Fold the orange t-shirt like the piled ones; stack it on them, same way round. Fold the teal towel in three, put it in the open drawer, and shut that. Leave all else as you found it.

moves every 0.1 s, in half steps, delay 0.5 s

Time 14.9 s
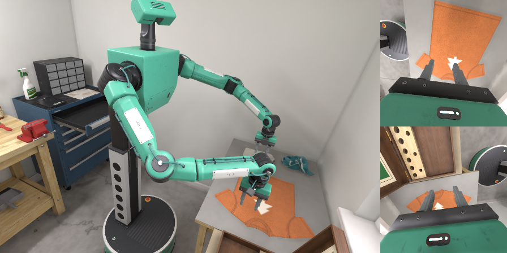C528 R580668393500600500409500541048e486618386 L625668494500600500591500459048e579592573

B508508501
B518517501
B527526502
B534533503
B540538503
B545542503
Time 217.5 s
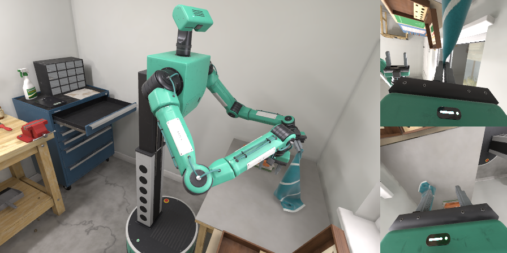C528 R606646426510597522409500541060e519625381 L663644469499531405599491496005e594638583

hold
hold
L498496500502500498500
hold
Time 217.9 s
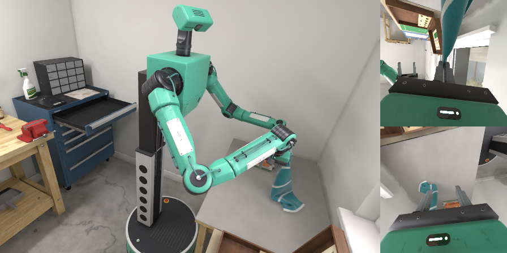C528 R606646426510597522409500541060e519625381 L655654472499533406599487495005e587643589

hold
L482510505500500498500
L463528512502500494500
L453540517504502492500
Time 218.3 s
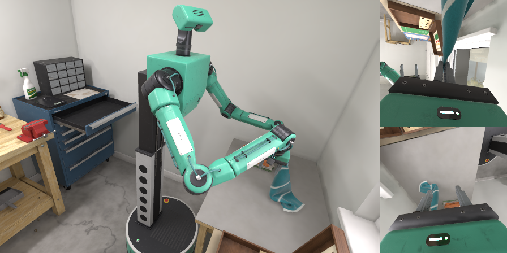C528 R606646426510597522409500541060e519625381 L653655473499533406599486494005e586643590

L451542519
L453544519502502494500
L453546519504504492500
L455542519505504490500
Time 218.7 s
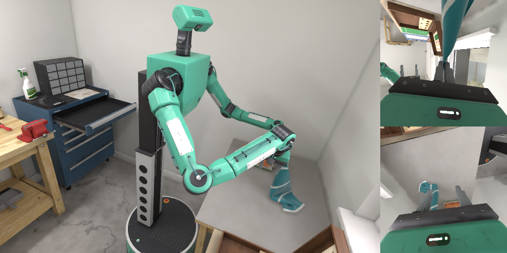C528 R606646426510597522409500541060e519625381 L652656473500534406599486494005e585643591

L457540520505506490500e477504523
L457538520505506490500e479502521
L459538520504504492500e479504519
L457538518504504492500
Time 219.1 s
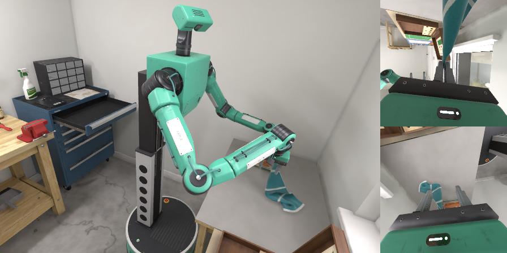C528 R605646426510597522409500541060e519625381 L643665477500536407598481493005e578647596

L459536516505504490500
L461534516505504490500
L463532516504504492500
L465530516504504492500
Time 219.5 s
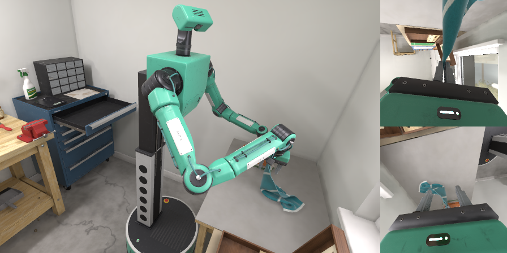C528 R606646426510597522409500541060e519625381 L635673481500539408596476489005e572648602

L465530516504504492500
L465530516504504494500
L469526514504504494500
L469526512504502494500
